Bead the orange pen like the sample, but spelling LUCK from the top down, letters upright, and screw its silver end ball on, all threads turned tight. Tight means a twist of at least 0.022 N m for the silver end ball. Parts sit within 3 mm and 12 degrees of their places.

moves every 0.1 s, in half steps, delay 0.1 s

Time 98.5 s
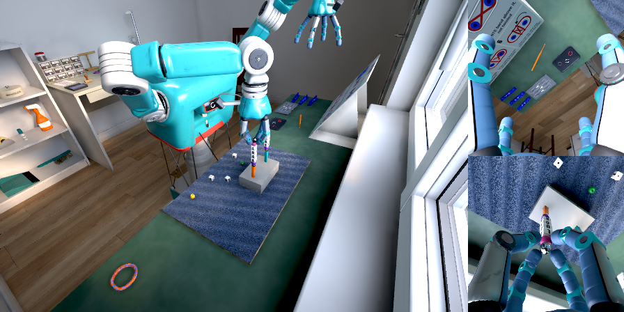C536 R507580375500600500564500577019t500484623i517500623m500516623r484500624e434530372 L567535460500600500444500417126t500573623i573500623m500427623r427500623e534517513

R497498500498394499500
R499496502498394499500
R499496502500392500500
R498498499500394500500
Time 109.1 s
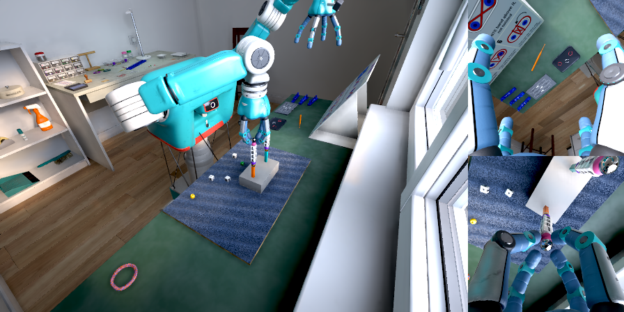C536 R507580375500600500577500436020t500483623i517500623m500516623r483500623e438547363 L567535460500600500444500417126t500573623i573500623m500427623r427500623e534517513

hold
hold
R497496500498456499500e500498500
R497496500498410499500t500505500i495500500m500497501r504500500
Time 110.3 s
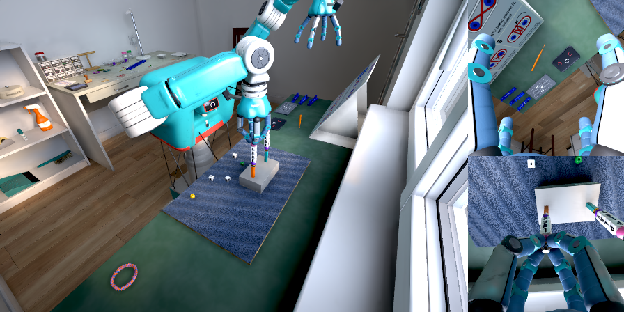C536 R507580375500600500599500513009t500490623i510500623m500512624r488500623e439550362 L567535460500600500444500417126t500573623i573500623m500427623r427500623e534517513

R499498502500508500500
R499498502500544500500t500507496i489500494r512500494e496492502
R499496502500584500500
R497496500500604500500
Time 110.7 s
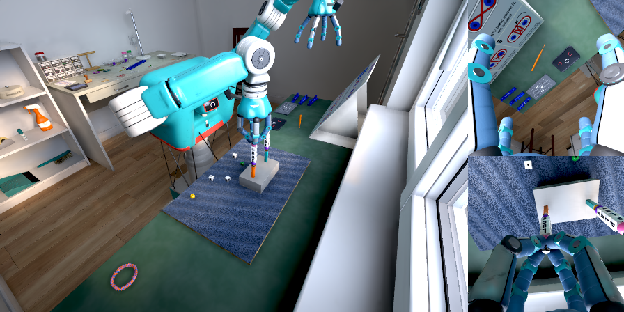C536 R507580375500600500599500489008t500491623i509500623m500512623r488500623e439548363 L567535460500600500444500417126t500573623i573500623m500427623r427500623e534517513

R499498502500606500500
R499498502500606500500e494484505
R499496502500608500500
R497498500500608500500
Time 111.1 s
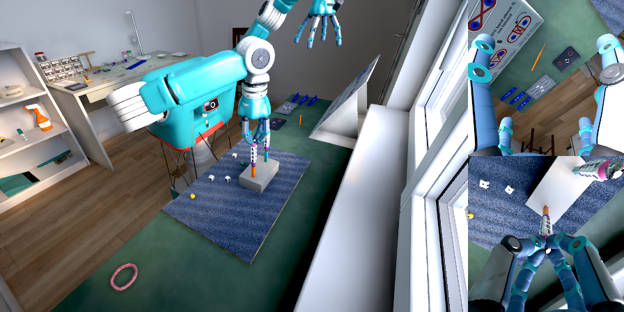C536 R507580375500600500562500421008t500491623i509500623m500512623r488500623e438545364 L567535460500600500444500417126t500573623i573500623m500427623r427500623e534518513

R497498500500608500500
R499498502500608500500
R499498502500606500500e496486505
R499498502500606500500
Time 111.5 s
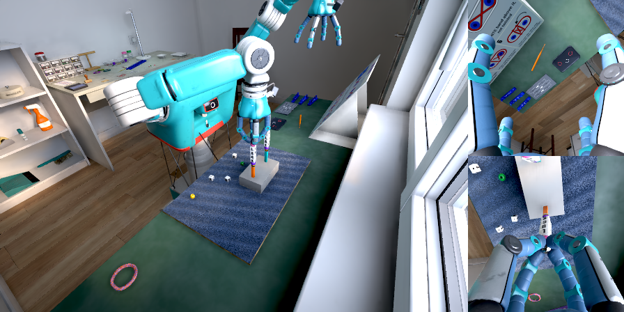C536 R507580375500600500495500400008t500491623i509500623m500512623r488500623e437544364 L567535460500600500444500417126t500573623i573500623m500427623r427500623e534517513

R497498500500606500500
R499498502500606500500
R499498502500608500500e495484506
R499498502500608500500
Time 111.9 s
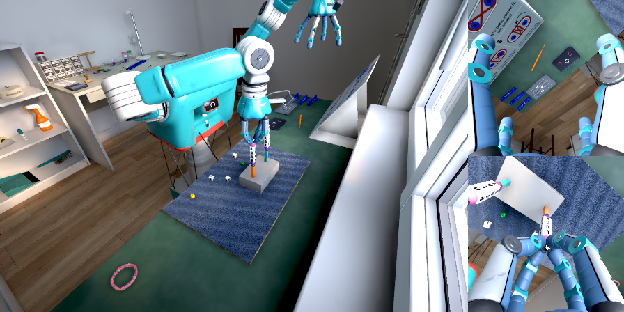C536 R507580375500600500419500442008t500491623i509500623m500512623r488500623e436540366 L567535460500600500444500417126t500573623i573500623m500427623r427500623e534517513

R499498502500606500500i490501495m499487493r513501493
R499498502500606500500i490501495m499487493r513501493
R499498502500608500500i490501495m499487493r513501493
R499498502500606500500i490501494m499487493r512501493e496484509
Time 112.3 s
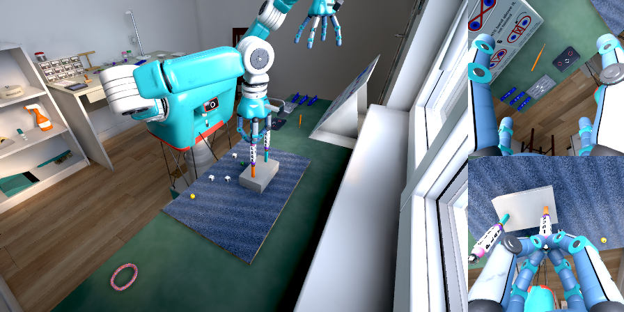C536 R507580375500600500400500509008t500491623i510500623m500512623r488500623e436538366 L567535460500600500444500417126t500573623i573500623m500427623r427500623e534517513

R499498502500606500500i490501494m498487493r512501493
R500498500500606500500i490501494m498487493r512501493
R499498502500606500500i490501495m498487493r512501493
R499498502500608500500i490501495m498487493r512501493
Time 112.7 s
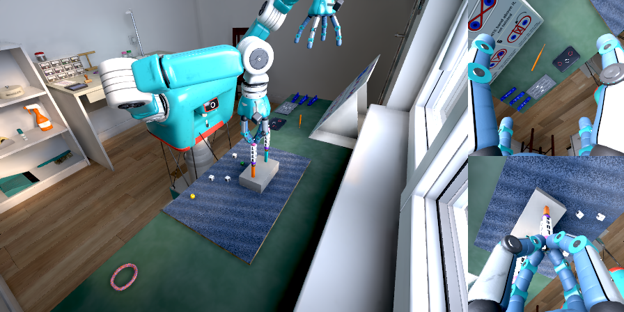C536 R507580375500600500445500584008t500491623i509500623m500512623r488500623e435535369 L567535460500600500444500417126t500573623i573500623m500427623r427500623e534517513

R499498502500606500500i490501495m498487493r512501493e497482510
R497498500502606501500i490501495m498487493r513501493
R497498500502606501500i490501495m498487493r513501493
R500498500500608500500i490501495m498487493r513501493
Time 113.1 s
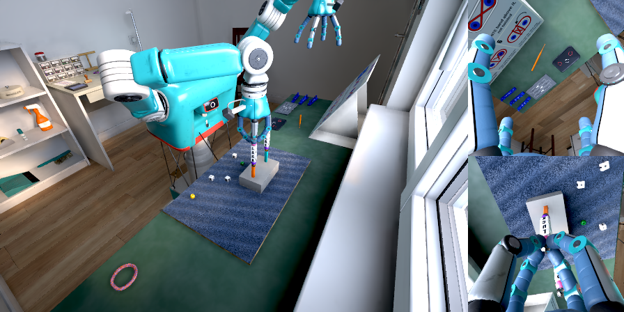C536 R507580375500600500523500597008t500491623i510500623m500512623r488500623e434531370 L567535460500600500444500417126t500573623i573500623m500427623r427500623e534517513

R500498500499608502500i490501495m498487493r512501494
R499498502500606503500i490501495m498487493r513501493e499482514
R499498502500598500500t500505497i493501496m499490495r510501495
R499498502500562500500t500502499i498500499m499497499r503500499
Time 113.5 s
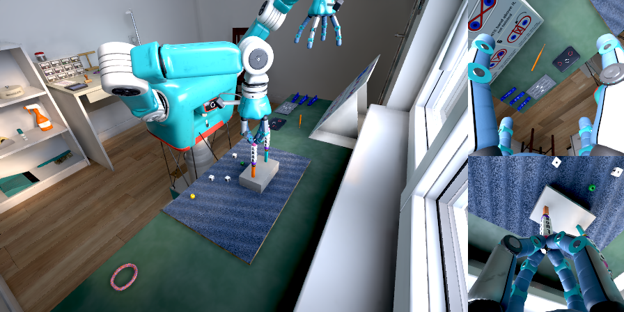C536 R507580375500600500581500559008t500491623i510500623m500512623r488500623e434529373 L567535460500600500444500417126t500573623i573500623m500427623r427500623e534517513

R499498502500522500500t500499500i501500500m500501500r499500500
Rt500498500i502500500m500502500r498500500
Rt500497500i503500500m500503500r497500500
Rt500496500i504500500m500504500r496500500
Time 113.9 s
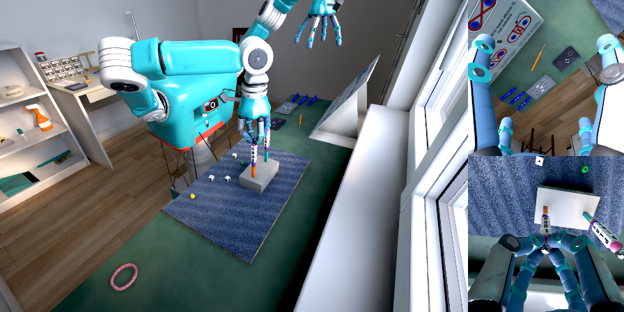C536 R507580375500600500594500535012t500488623i512500623m500514624r486500623e434527374 L567535460500600500444500417126t500573623i573500623m500427623r427500623e534517513

Rt500495500i505500500r496500500
Rm500502500r499500500
Rt500498500
hold
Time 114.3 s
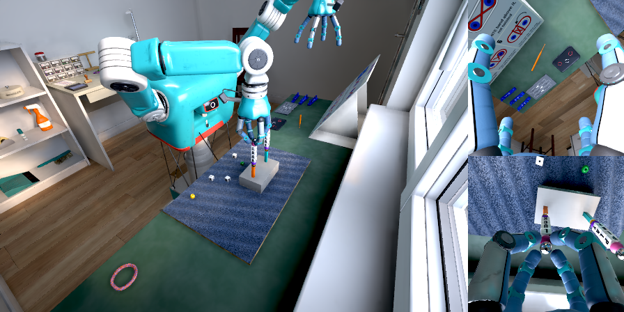C536 R507580375500600500594500535021t500483623i517500623m500517624r484500623e434528374 L567535460500600500444500417126t500573623i573500623m500427623r427500623e534517513

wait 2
R497498500500492500500
R497498500500456500500
R499496502500416500500
R499496502501398498500
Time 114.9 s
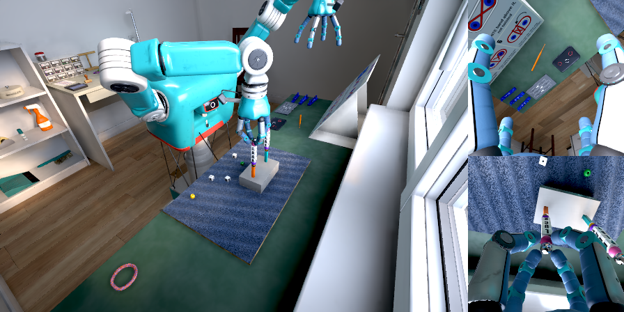C536 R507580375500600500588500548021t500483623i517500623m500517624r484500623e434528373 L567535460500600500444500417126t500573623i573500623m500427623r427500623e534517513

R499496502500394497500e500512490
R499498502498394499500
R499498502498394499500
R498498499500394500500
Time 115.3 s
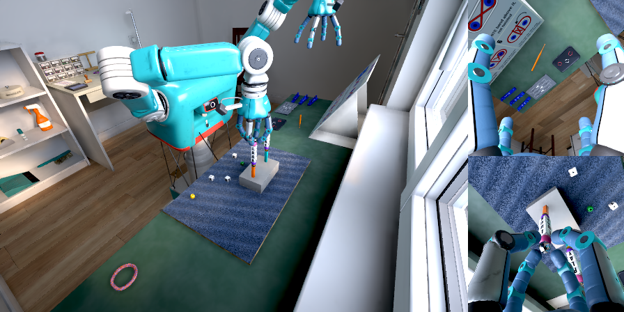C536 R507580375500600500527500596021t500483623i517500623m500517624r484500623e434531371 L567535460500600500444500417126t500573623i573500623m500427623r427500623e534517513

R498496499500392500500
R499496502500392500500e504510495
R499496502498394499500
R499496502500394497500
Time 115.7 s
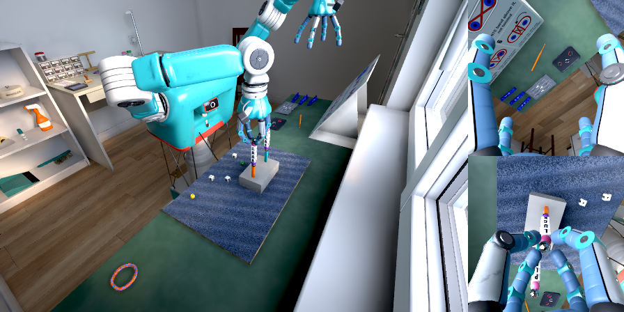C536 R507580375500600500441500581021t500483623i517500623m500517624r484500623e435535368 L567535460500600500444500417126t500573623i573500623m500427623r427500623e534517513

R497498500500392500500
R497498500500392500500
R499496502500394500500e504510495
R499496502500394500500
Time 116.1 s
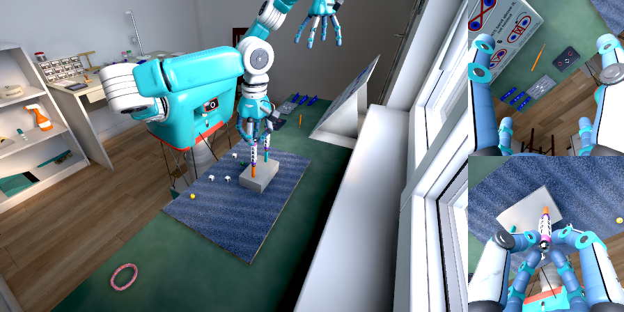C536 R507580375500600500403500523021t500483623i517500623m500517624r484500623e436538367 L567535460500600500444500417126t500573623i573500623m500427623r427500623e534517513

R499498502498394499500
R498498499500392500500
R498496499500394500500e501510496
R499496502501394498500
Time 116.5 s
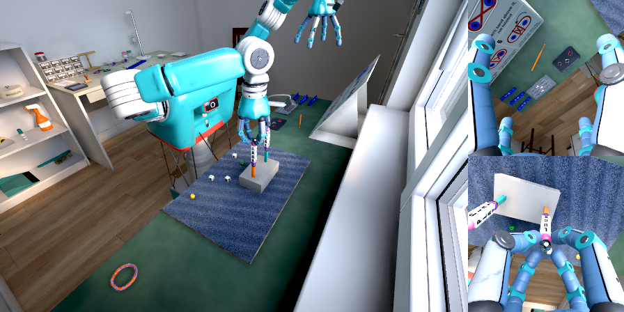C536 R507580375500600500422500438021t500483623i517500623m500517624r484500623e437541365 L567535460500600500444500417126t500573623i573500623m500427623r427500623e534517513

R498498503501392498500
R497498500500392500500
R500496500498394499500e504506498
R499496502498394499500
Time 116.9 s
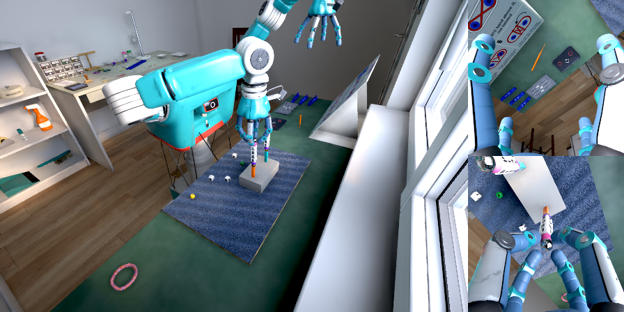C536 R507580375500600500481500402021t500483623i517500623m500517624r484500623e437544364 L567535460500600500444500417126t500573623i573500623m500427623r427500623e534517513

R499496502500392500500
R499498502500394500500
R500498500500400500500
R497498500500438500500e500500500
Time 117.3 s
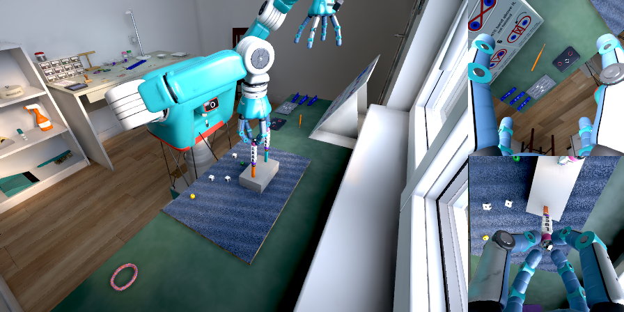C536 R507580375500600500558500418021t500483623i517500623m500517624r484500623e438546363 L567535460500600500444500417126t500573623i573500623m500427623r427500623e534517513

R497498500500478500500
R499496502
hold
R499496502500494500500
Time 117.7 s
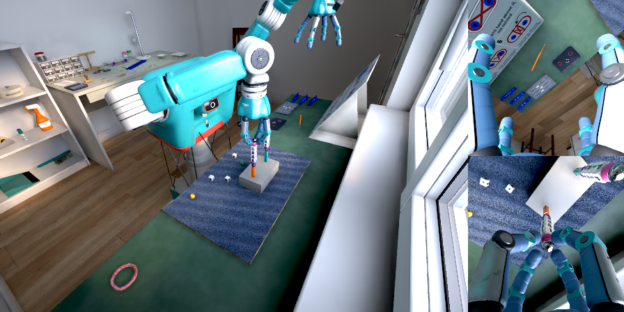C536 R507580375500600500578500438021t500483623i517500623m500517624r484500623e438546363 L567535460500600500444500417126t500573623i573500623m500427623r427500623e534517513

R499496502500456500500
R499498502498416499500t500504500i496500500m500495499r504500500
R499498502498398499500t500505500i495500500m500494499r505500500
R497496500500400500500t500505500i495500500m500494500r505500500
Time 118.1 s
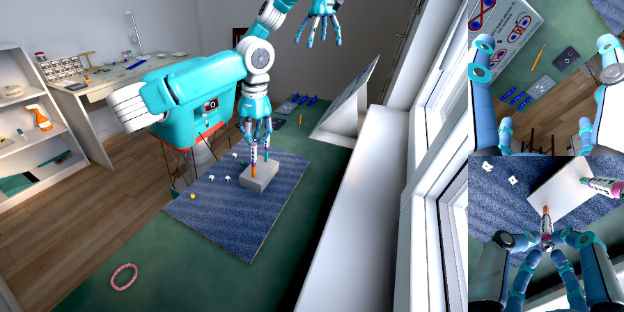C536 R507580375500600500594500466019t500484623i516500623m500516624r484500623e438548363 L567535460500600500444500417126t500573623i573500623m500427623r427500623e534517513

R497496500500438500500t500505500i495500500m500495500r505500500
R499498502500478500500t500505500i494500500m500495500r505500500
R499498502t500502499i497500499m500497499r503500499
Rt500505496i492500495m500492495r508500495
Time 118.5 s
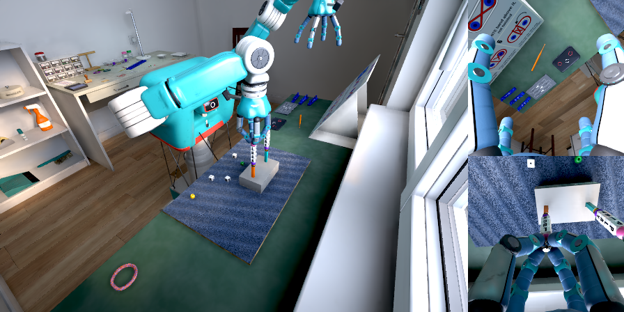C536 R507580375500600500599500513010t500489624i512500624m500512624r488500624e439550362 L567535460500600500444500417126t500573623i573500623m500427623r427500623e534517513

R498500499500508500500t500508494i488500492m500487492r512500492
R499498502500546500500
R499496502500586500500t500508496r511500494e495486504
R499496502500602500500i489500494
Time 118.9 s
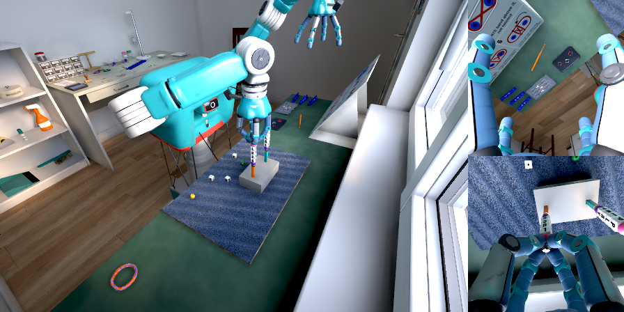C536 R507580375500600500600500499008t500489623i511500623m500511623r490500623e439549362 L567535460500600500444500417126t500573623i573500623m500427623r427500623e534517513

R497496500500606500500
R497498500500608500500
R499498502500608500500e496486505
R499498502500606500500
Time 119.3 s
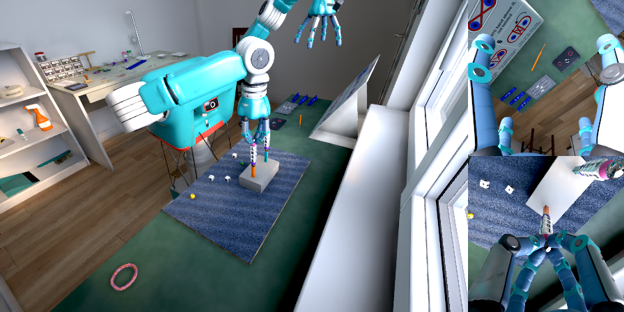C536 R507580375500600500562500421008t500489623i511500623m500511623r490500623e438546364 L567535460500600500444500417126t500573623i573500623m500427623r427500623e534517513

R499498502500606500500
R499498502500608500500
R499496502500608500500e494486505
R497498500500606500500
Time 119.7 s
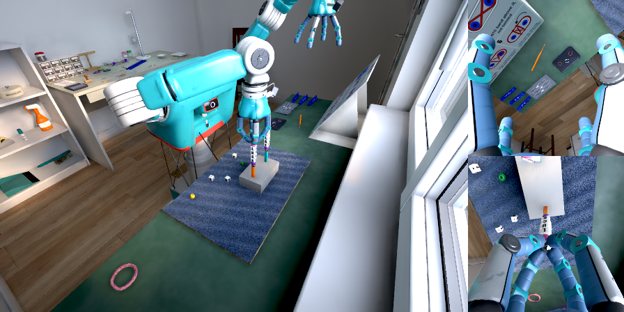C536 R507580375500600500496500400008t500489623i511500623m500511623r490500623e437544364 L567535460500600500444500417126t500573623i573500623m500427623r427500623e534517513

R498498499500606500500
R500498500500606500500
R499498502500608500500e495484506
R499498502500608500500
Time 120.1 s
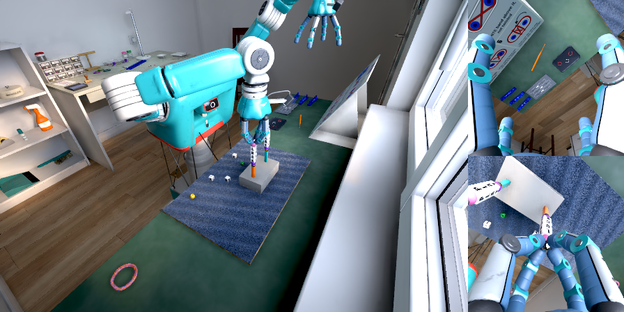C536 R507580375500600500419500441008t500489623i511500623m500511623r490500623e436540366 L567535460500600500444500417126t500573623i573500623m500427623r427500623e534517513

R499498502500608500500
R499498502500608500500
R499498502500606500500
R499498502500606500500e496484509
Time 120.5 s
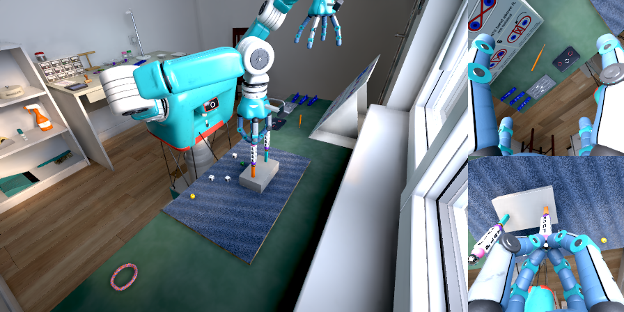C536 R507580375500600500400500509008t500489623i511500623m500511623r490500623e436539366 L567535460500600500444500417126t500573623i573500623m500427623r427500623e534517513

R499498502500606500500
R499498502500608500500
R497498500500608500500
R497498500502608501500
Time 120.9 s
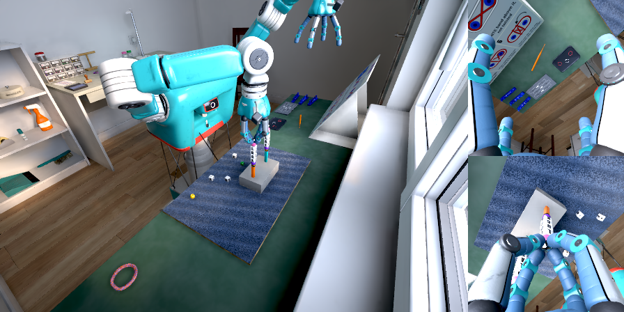C536 R507580375500600500437500578008t500489623i511500623m500511623r490500623e435536368 L567535460500600500444500417126t500573623i573500623m500427623r427500623e534517513

R500498500502606501500e499482512
R500498500499606502500
R499498502499606502500
R499498502500606500500
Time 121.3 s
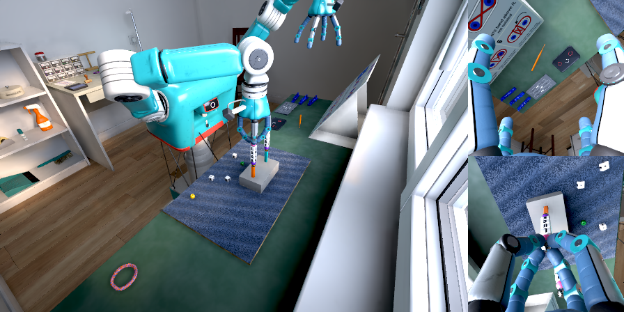C536 R507580375500600500523500597008t500489623i511500623m500511623r490500623e434531371 L567535460500600500444500417126t500573623i573500623m500427623r427500623e534517513

R499498502500608500500
R499498502500608500500
R499498502500600500500e498482513
R499498502500562500500
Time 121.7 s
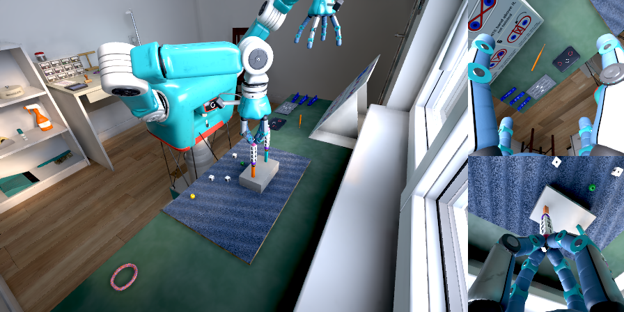C536 R507580375500600500581500559008t500489623i511500623m500511623r490500623e434529372 L567535460500600500444500417126t500573623i573500623m500427623r427500623e534517513

hold
hold
hold
R498498499500500500500
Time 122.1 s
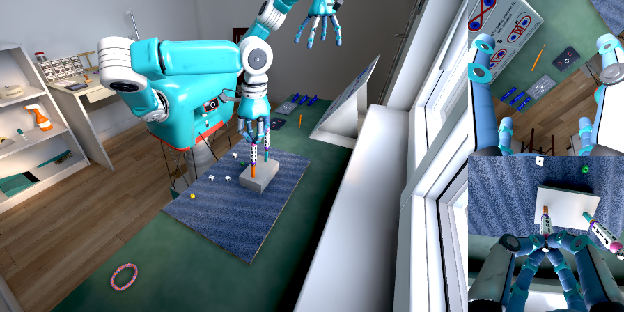C536 R507580375500600500594500535008t500489623i511500623m500511623r490500623e434527374 L567535460500600500444500417126t500573623i573500623m500427623r427500623e534517513

hold
R499500502
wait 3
Rt500504498i494500497m500494497r505500497
Rt500500501i499500500m500499500r501500500
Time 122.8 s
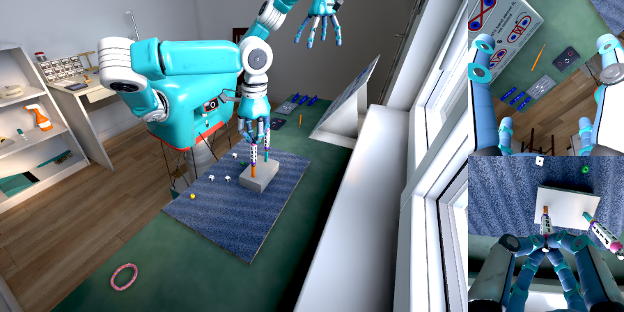C536 R507580375500600500594500535008t500489623i511500623m500511623r490500623e434527373 L567535460500600500444500417126t500573623i573500623m500427623r427500623e534517513

Rt500498500i501500500m500501500r499500500
Rt500497500i503500500m500503500r497500500
Rt500496499i504500500m500504500r496500500
Rt500492500i508500500m500509500r491500500
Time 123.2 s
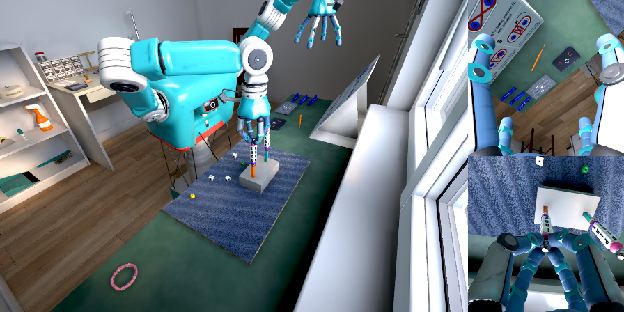C536 R507580375500600500594500535014t500486623i514500623m500513623r487500623e434528373 L567535460500600500444500417126t500573623i573500623m500427623r427500623e534517513

Rt500485500i516500500m500516500r484500500
Rt500480500i521500500m500521500r479500500
Rm500517500
hold
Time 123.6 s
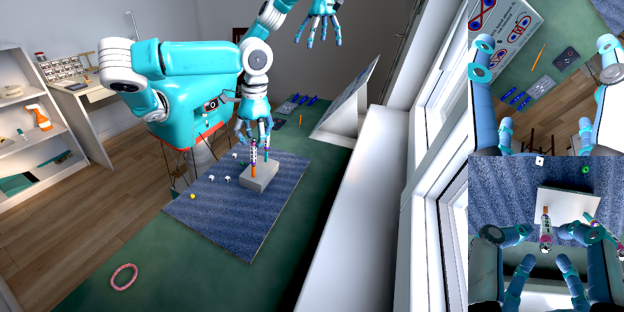C536 R507580375500600500594500535047t500469623i530500623m500529623r471500623e434528373 L567535460500600500444500417126t500573623i573500623m500427623r427500623e534517513

Rr495500500
hold
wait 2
R497492500
R497486500
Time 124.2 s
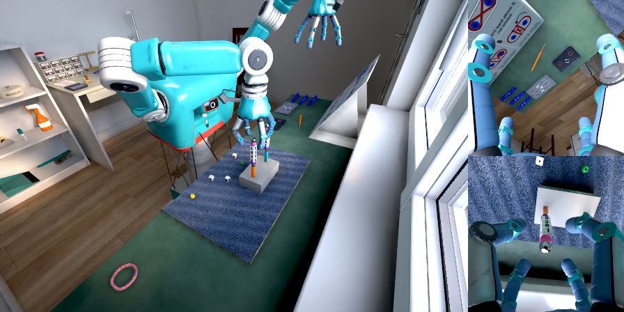C536 R507580375500600500594500535060t500463623i537500623m500536623r464500623e434527373 L567535460500600500444500417126t500573623i573500623m500427623r427500623e534517513

R493476502
R487462508
R468454516
R443452527
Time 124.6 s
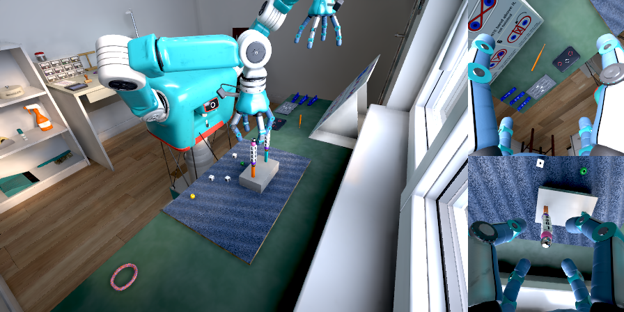C536 R505574376500600500594500535060t500463623i537500623m500536623r464500623e431525374 L567535460500600500444500417126t500573623i573500623m500427623r427500623e534517513

R426458533
R425468534
R439480529e446494500
R455490521e461490506
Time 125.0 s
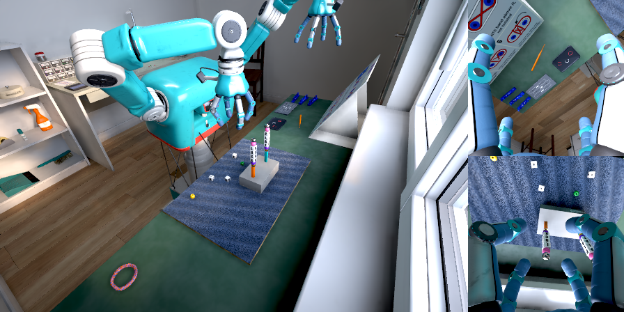C536 R490567383501600500594499535060t500463623i537500623m500536623r464500623e417523374 L567535460500600500444500417126t500573623i573500623m500427623r427500623e534517513

R472494514e475490507
R488496506
hold
hold
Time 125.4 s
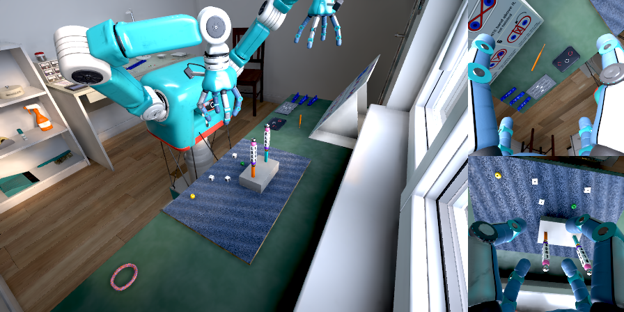C536 R486566385500600500594500535060t500463623i537500623m500536623r464500623e414522375 L567535460500600500444500417126t500573623i573500623m500427623r427500623e534517513

R499498502
hold
hold
hold
